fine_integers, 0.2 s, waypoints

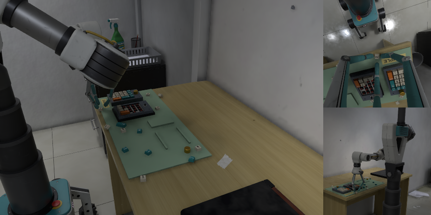R 340 38 34, 0 0 -100, 72 69 0, 26, tips 0 -20 199, 17 10 199, -17 10 199. Base. Camera 222 -959 528, 32 82 -47, 93 -37 -2
33965,3818,3377,12273,28896,28,2648,0,-1981,19939,1676,974,19925,-1721,963,19943,0,0,0

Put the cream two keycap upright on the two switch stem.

34113,3814,2192,12276,28889,41,2626,0,-1932,19937,1688,932,19933,-1736,961,19938,-10,24,1
